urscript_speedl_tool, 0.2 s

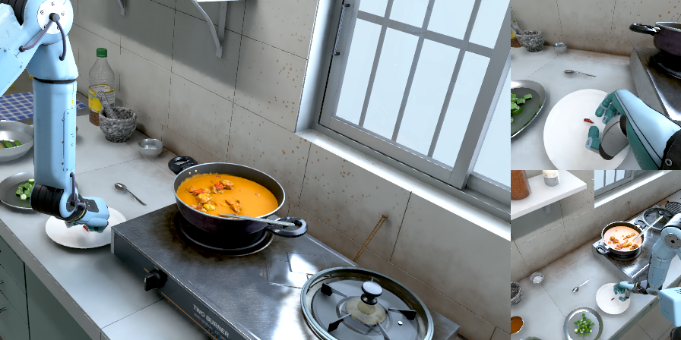R -328 784 1140, -34 85 41, 78 0 63, 10, tips 17 29 106, 18 65 107, 6 43 74, -10 40 66, -22 39 60. Camera 827, 6 45 89, 99 -13 0

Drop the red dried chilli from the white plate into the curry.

speedl(in_tool([0.003, 0.046, 0.095, -0.06, 0.00, 0.11]), a=5)
rq_move(228)
set_thumb([0.000, 0.000, 0.000])
set_index([0.000, 0.000, 0.000])
set_middle([0.000, 0.000, 0.000])
set_ring([0.000, 0.000, 0.000])
set_little([0.000, 0.000, 0.000])
